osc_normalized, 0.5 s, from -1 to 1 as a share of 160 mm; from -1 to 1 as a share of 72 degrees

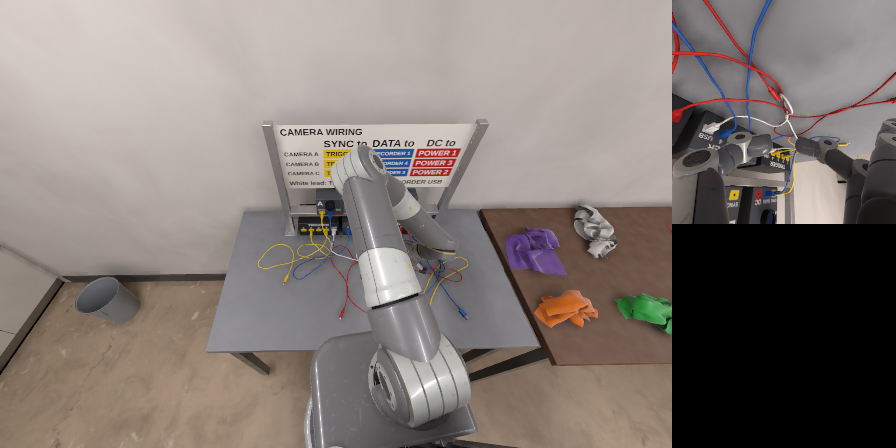R 497 -111 109, 38 46 -80, -73 68 4, 27, tips 0 -26 158, 30 123 158, 0 24 160, -30 123 159. Base. Camera 14 145 988, 61 -9 -79, -14 -99 0

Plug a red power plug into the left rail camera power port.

[-0.349, 0.417, 0.088, -0.023, 0.040, 0.472, 0.65, 0.000, 0.000, 0.000, 0.000, 0.000, 0.000, 0.000, 0.000, 0.000, 0.000, 0.000, 0.000, 0.000, 0.000, 0.000]
